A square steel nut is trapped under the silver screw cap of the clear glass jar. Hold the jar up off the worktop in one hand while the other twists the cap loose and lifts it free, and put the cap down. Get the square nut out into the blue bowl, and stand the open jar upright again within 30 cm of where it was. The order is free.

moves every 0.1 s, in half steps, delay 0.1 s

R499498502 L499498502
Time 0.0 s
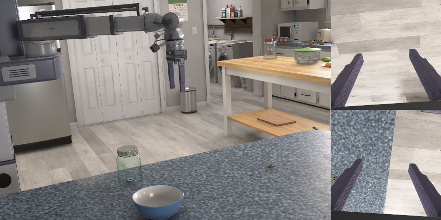C514 R507568612500600500462500592080e484506621 L508568820500600500462500592080e485506811

R494498498497506500500 L506498490500508497500
R487498491493514502500 L519498475502520494500
R479496484489522501500 L534496452505534488500
R474496478483530501500 L545496436507544485500
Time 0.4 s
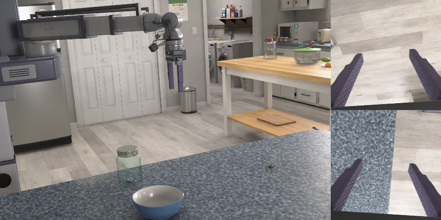C514 R506568610499600497468503595080e483506622 L511568817503600501471500596080e485506808

R468494472480536501500 L553494421510554482500
R465492470477540499500 L556492411513562479500
R461490469476542497500 L557490401514564478500
R461486469474542496500 L554486398516564479500
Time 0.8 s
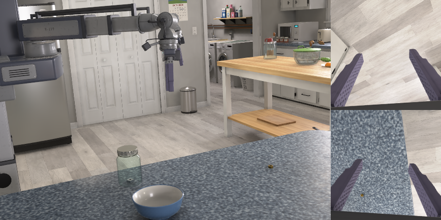C514 R498567603496598481498519598080e477506625 L524567797519598505516492598080e487506787

R462484470476542495500 L551484399516564479500
R465482470475542492500 L548482396518564479500
R465482470474540490500 L542482394518562479500
R465480473474538490500 L538480392520560477500
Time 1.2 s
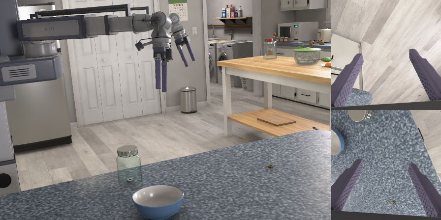C514 R492565598493594467525533591080e473505628 L533564777534594505552477582080e487505773

R465478473474536488500 L535476393520558477500
R465474473475536486500 L532474390521558479500
R467474474475536483500 L525474389523556477500
R469472475475534483500 L521472388523556477500
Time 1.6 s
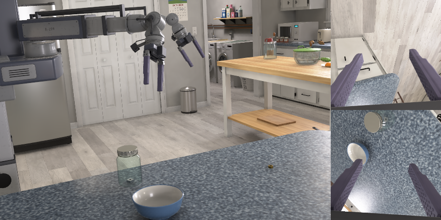C514 R485560592491588453551545574080e468505631 L541560754549587501575457550080e485505755

R469472478475532483500 L516470390524554476500
R469468478473532482500 L514468390525552477500
R470468479473530479500 L506468389527550475500
R469468481474528478500 L504466389525550474500
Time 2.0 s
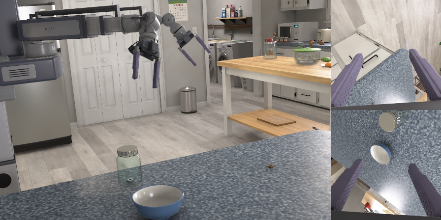C514 R478554586489577438574548547080e462505634 L544554727564577494577436504080e479505734

R470466482474528478500 L499464388526550473500
R472464484474528478500 L496464388526548473500
R473464485474524475500 L491462389528546471500
R473464485474522475500 L487462390528544471500
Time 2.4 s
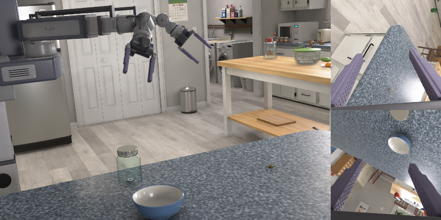C514 R473548582488568428587542525080e458505636 L544548707573567485561427471080e475505723

R472462486474522475500 L480460392526542470500
R474460488474522472500 L477460392526542470500
R477460490474520472500 L473458394528540468500
R477458490474518472500 L468456393529538467500
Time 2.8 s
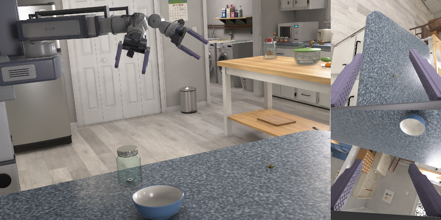C514 R467540579488555417597524502080e451505640 L539539680580553473527427438080e465505706

R478460492475516473500 L465458403526534467500
R480464496478512473500 L465462412523530470500
R483468498481510479500 L468466427519526475500
R487474499485508484500 L473474445514520481500
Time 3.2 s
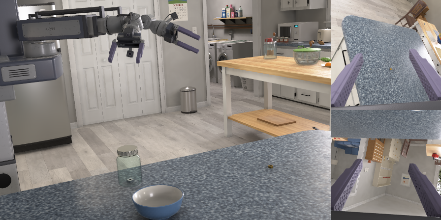C514 R463533577489544411599505490080e447505642 L532531661583541463497437422080e457505695

R492482501491506489500 L482482466509512487500
hold
R499496502498500499500
hold
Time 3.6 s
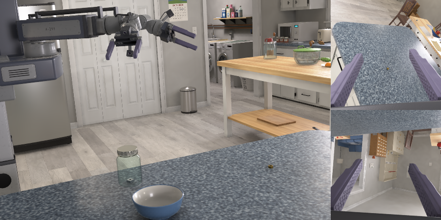C514 R462531577489541409599500488080e446505642 L530529656584538460489441420080e455505692

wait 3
R498496506 L499496504
L498496506
hold
hold
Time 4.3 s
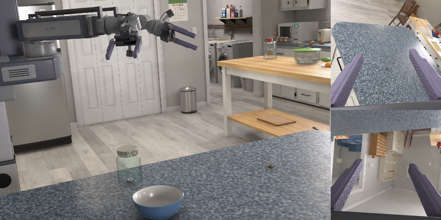C514 R462531577489541409599500488080e445505643 L530529657584538460489441420080e455505693

hold
R499498502
R499502502 L499502502
R500508503e500512500 L499510502e502512501
R500516503e500520500 L500518503e502520501
R499524504e500528500 L500524503e500528503
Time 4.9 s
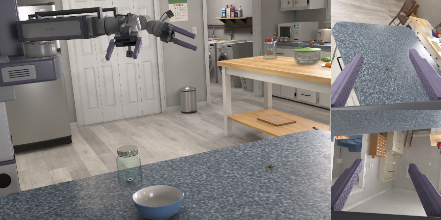C514 R462532577489541409599500488080e445506643 L530530657584538460489441420080e455506693

R497532503e500534500 L500532503e500534503
R499538502e500540500 L497538503e499540502
R499544502e501544498 L497544503e502544501
R500550503e501546498 L499550502e503546500
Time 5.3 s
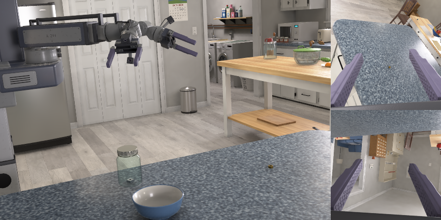C514 R462539577489541409599500488080e445513643 L530537657584538460489441420080e455513693

R499554504e500546497 L500554503e504546498
R500554503e500546497 L500556503e503546500
R499548502e500546500 L499550502e502546501
R499548502e500546500 L499548502e502546501
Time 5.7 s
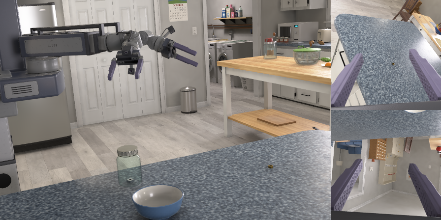C514 R462551577489542410599500488080e446526642 L530549657583539461490441420080e456526693

R497546503e500546500 L497546503e500546503
R499550504e500546500 L499550504e502546501
R500550503e500546500 L500550503e502546501
R500550503e501546498 L500548503e502546501
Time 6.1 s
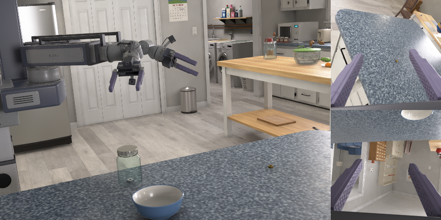C514 R462561577489542410599500488080e445536642 L530559657583539461490441420080e456536693

R499548502e500546500 L499548502e500546500
R499548502e500546500 L499550502e500546500
R499548502e500546500 L499550502e502546501
R500546503e500546500 L499546502e500546503
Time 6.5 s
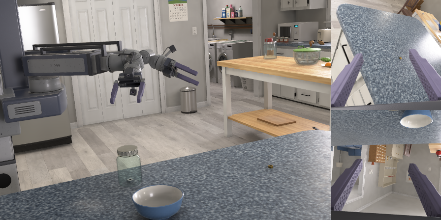C514 R462571577489542410599500488080e445546642 L530569657583539461490441420080e456546692

R499546504e500546500 L497546503e500546503
R499548504e500546500 L497548503e502546501
R499550502e500546500 L500548503e502546501
R499548502e501546498 L500548503e503546500
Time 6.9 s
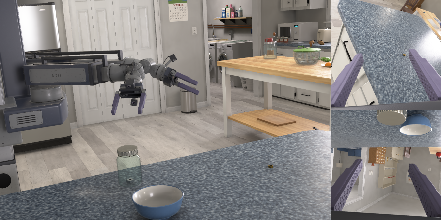C514 R462581577489542410599500488080e445556642 L530579657583539461490441420080e455556693

R499548502e500546500 L500548503e502546501
R500548503e500546500 L499548502e502546501
R500550503e501546498 L499550502e502546501
R500548503e500546500 L499550502e502546501
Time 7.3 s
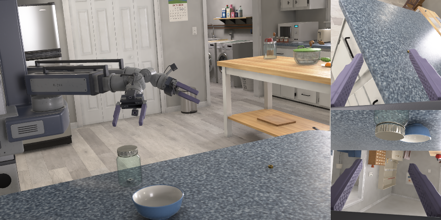C514 R462590577489542410599500488080e445563642 L530588657583539461490441420080e455563693

R499548502e500546500 L499550502e502546501
R499548502e500546500 L499548502e502546501
R499548502e500546500 L499548502e502546501
R500548503e500546500 L500548503e502546501
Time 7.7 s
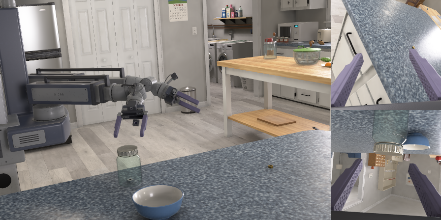C514 R462600577489542410599500488080e445573642 L530598657583539461490441420080e455573693

R500548503e500546500 L500548503e502546501
R497548503e500546500 L500548503e502546501
R497548503e500546500 L499548502e499546502
R499544502e500546500 L499544502e499546502
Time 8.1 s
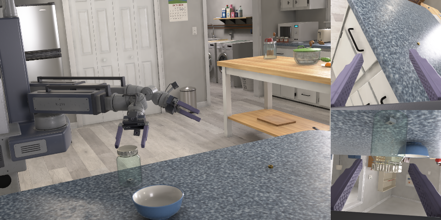C514 R462610577489542410599500488080e445583642 L530608657583539461490441420080e456583693

R500536503e502546501 L499536502e497546503
R500530503e502538501 L499530502e497538503
R499520502e500526500 L497520503e499526502
R499510502e500514500 L499512502e500514503
